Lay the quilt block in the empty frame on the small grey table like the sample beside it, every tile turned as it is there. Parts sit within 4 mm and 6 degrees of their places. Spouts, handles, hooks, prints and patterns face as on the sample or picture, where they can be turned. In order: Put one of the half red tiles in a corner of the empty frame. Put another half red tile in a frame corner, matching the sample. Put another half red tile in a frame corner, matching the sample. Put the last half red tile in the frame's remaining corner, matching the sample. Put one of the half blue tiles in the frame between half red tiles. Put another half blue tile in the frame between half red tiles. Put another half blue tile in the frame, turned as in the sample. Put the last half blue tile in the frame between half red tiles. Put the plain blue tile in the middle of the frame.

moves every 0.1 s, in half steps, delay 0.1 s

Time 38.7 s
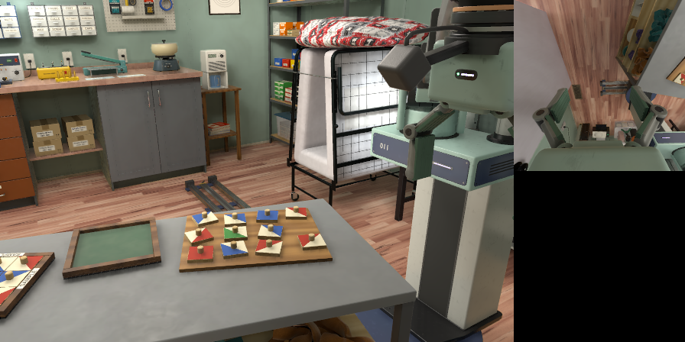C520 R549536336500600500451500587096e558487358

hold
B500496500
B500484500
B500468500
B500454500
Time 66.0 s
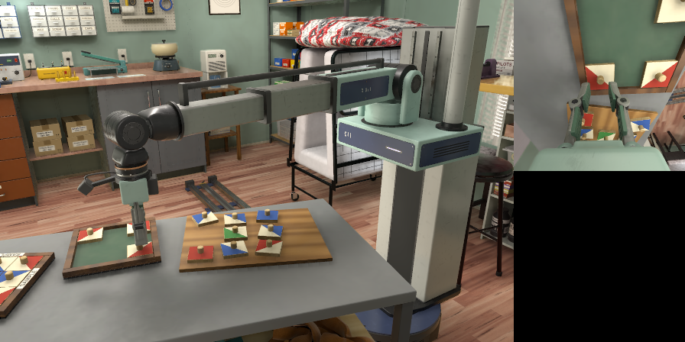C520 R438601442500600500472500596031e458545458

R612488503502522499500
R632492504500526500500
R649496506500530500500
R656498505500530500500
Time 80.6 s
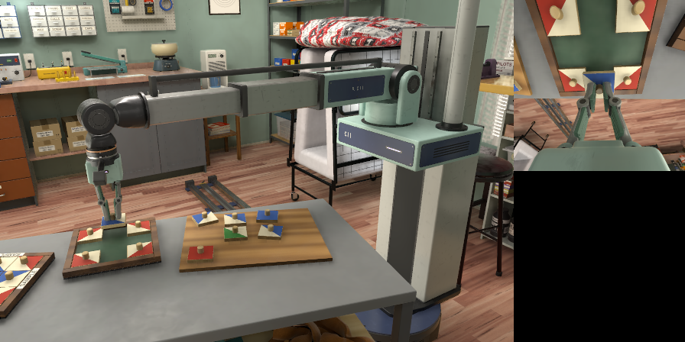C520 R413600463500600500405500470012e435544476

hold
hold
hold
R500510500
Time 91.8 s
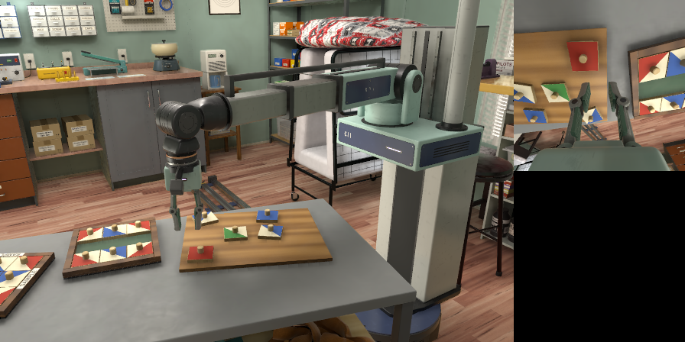C520 R463600449499600500400499492031e479543465

R637500540499520498500
R637498540500520500500
R632500538502522499500
R623500538502520499500
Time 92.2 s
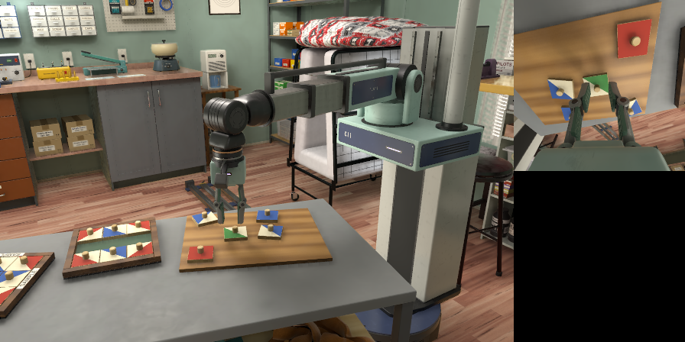C520 R487600456500600500400500504031e501543473

R603504530502516499500
R580506524499512498500
R550510515499508498500
R529512508
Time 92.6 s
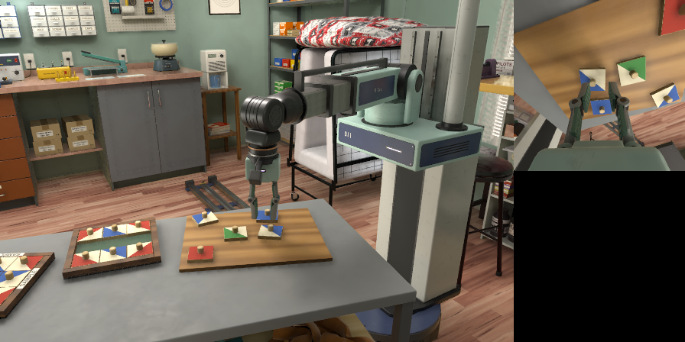C520 R504600461500600500401500513031e519543479

R511512503
hold
R500504500
R500502500
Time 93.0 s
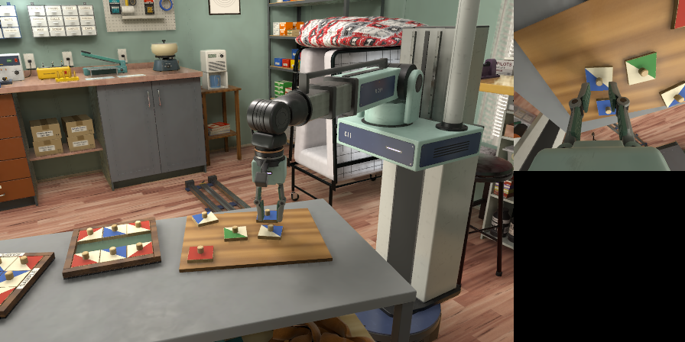C520 R506602462500600500401500514031e522545481

hold
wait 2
R500512500
R500524500
R500532500
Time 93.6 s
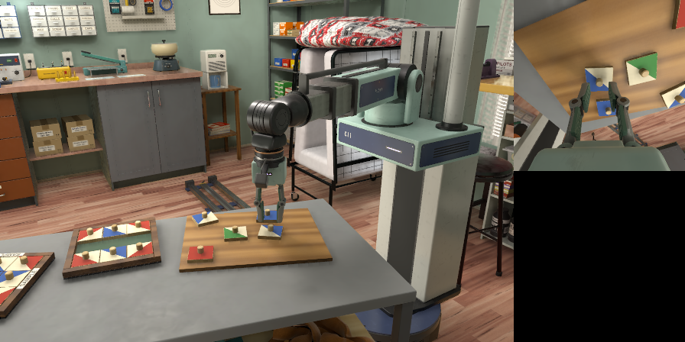C520 R506604461500600500401500514031e522546481

R500530500
R500522500
R500514500500500500469
R500508500
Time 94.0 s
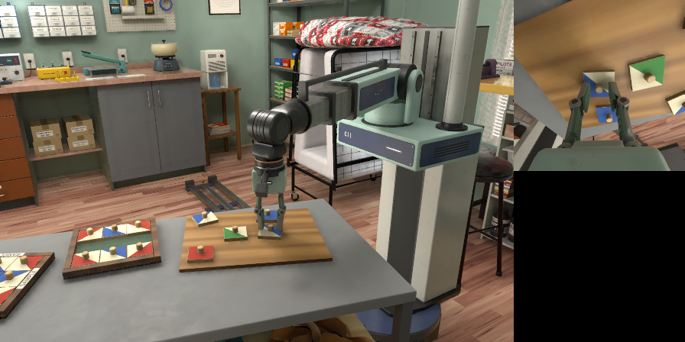C520 R506608461500600500401500514031e522550481

hold
R500502500
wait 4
R500496500
R500490500
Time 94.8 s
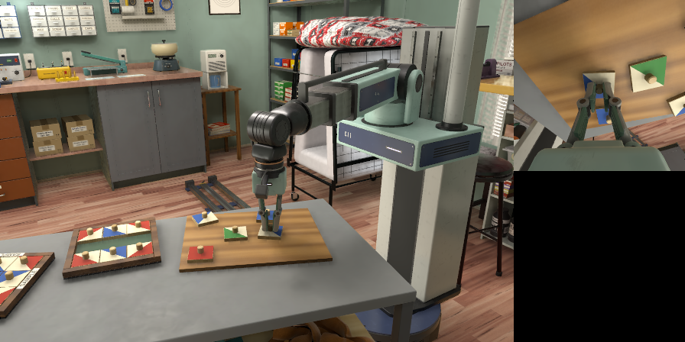C520 R506608461500600500401500514012e522550481

R500478500500502500500
R496468500
R487460497500504500500
R473460496500508500500
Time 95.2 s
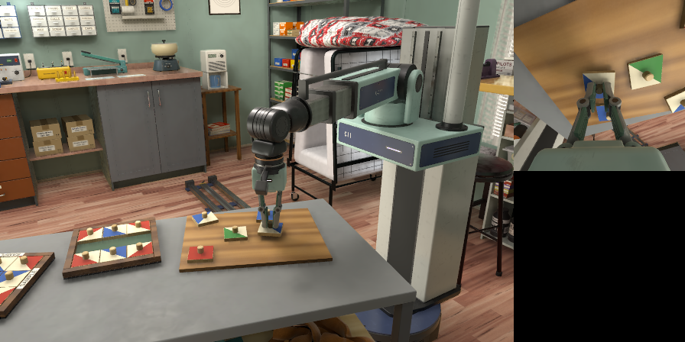C520 R506605461500600500401500515012e522548481

R451466492500516500500
R425476489500524500500
R397484483500532500500
R377490480500538500500
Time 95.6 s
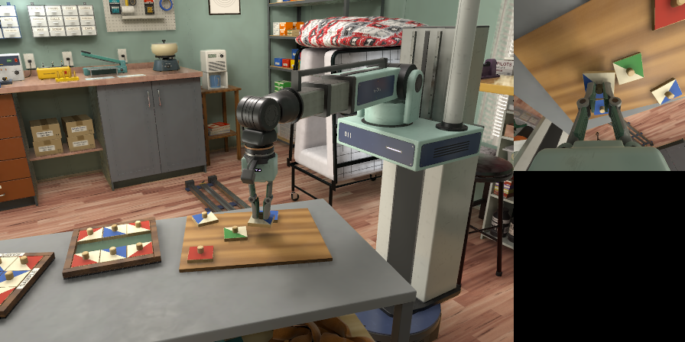C520 R499599460500600500403500522012e515543479

R364494480501542502500
R357498479501544502500
R357500479501546502500
R354500478500546500500
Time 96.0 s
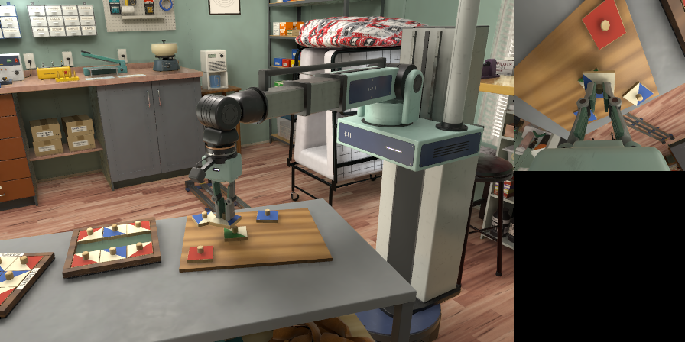C520 R474598457500600500412500547012e489542473

R354500478500546500500
R354500478500546500500
R354500478501546502500
R356500478501546502500
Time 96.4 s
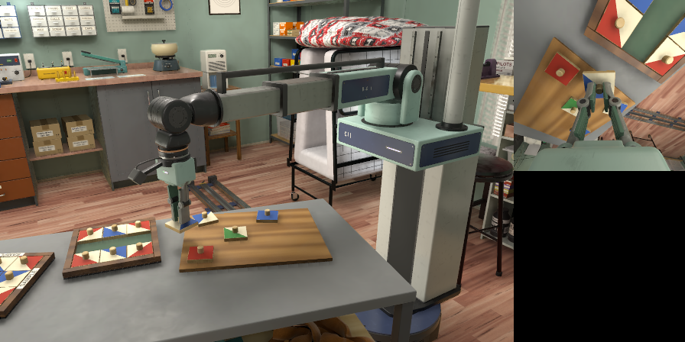C520 R450598453501600500428501569012e466542468

R354500478501546502500
R356500478498544501500
R361500479498544501500
R371502481498540501500
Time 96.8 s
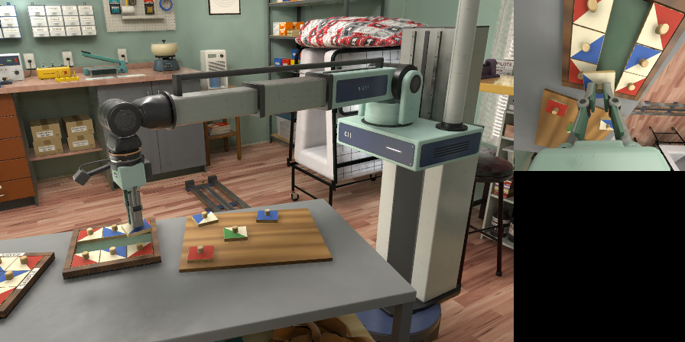C520 R425598449500600500449500586012e442542463

R391504484501534502500
R415508488501526502500
R446512492501518502500
R470516495500510500500
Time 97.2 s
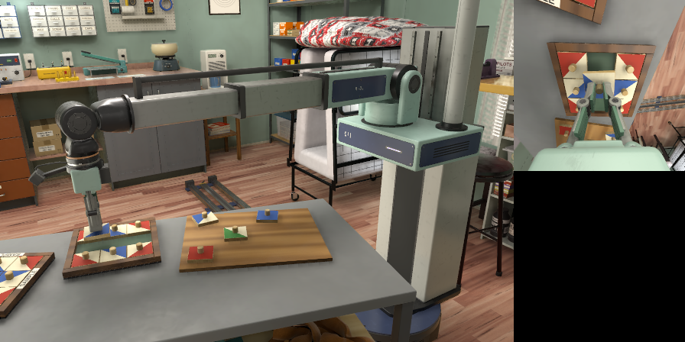C520 R407599447500600500466500594012e427543460

R488514499
R496510500
hold
hold
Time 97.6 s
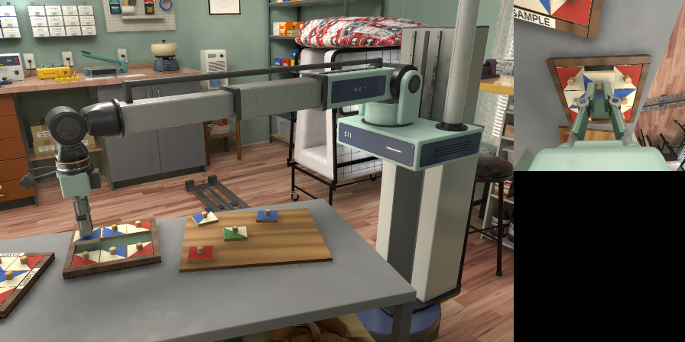C520 R405601446500600500469500595012e426544460

hold
R500510500
R500520500
R500528500
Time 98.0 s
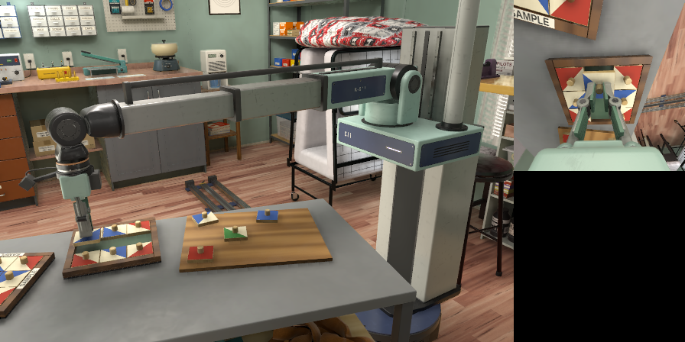C520 R405602447500600500469500595012e425546460

R500528500
R500524500
R499518498
R497512499
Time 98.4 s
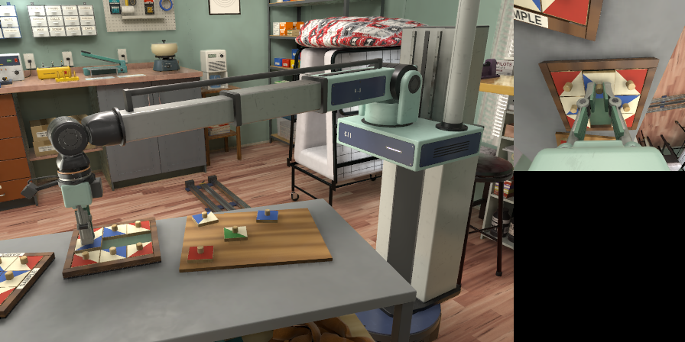C520 R405606446500600500469500595012e425549460

R497508499
hold
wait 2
R500500500500500500519
R500498500
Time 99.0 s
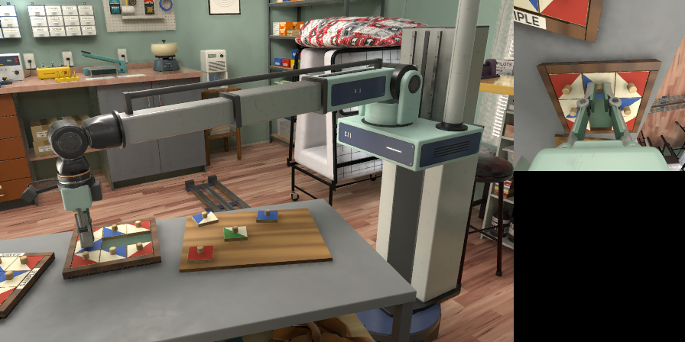C520 R404608446500600500469500595012e425550460

R500496500
R500494500
R500484500
R503474501
